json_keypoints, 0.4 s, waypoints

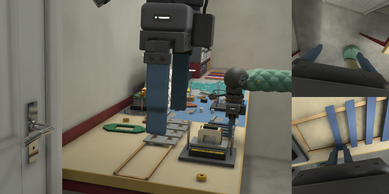R 562 -507 26, 0 1 -100, -2 -100 -1, 18. L 605 468 321, 0 0 -100, 0 -100 0, 110. Base. Camera 518 893 422, 26 -95 -19, -96 -27 4
{"right": {"points": [561.8, -507.5, 146.4, 562.0, -487.8, 26.5, 561.4, -525.9, 26.3]}, "left": {"points": [605.6, 468.1, 441.3, 605.4, 403.1, 321.2, 605.4, 533.1, 321.3]}, "base": [0.0, 0.0, 0.000]}

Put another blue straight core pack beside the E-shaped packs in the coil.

{"right": {"points": [563.9, -478.0, 195.5, 564.6, -467.8, 75.5, 564.0, -487.8, 75.5]}, "left": {"points": [605.2, 467.7, 441.7, 605.1, 402.7, 321.7, 605.1, 532.7, 321.7]}, "base": [-0.1, 0.5, 0.000]}
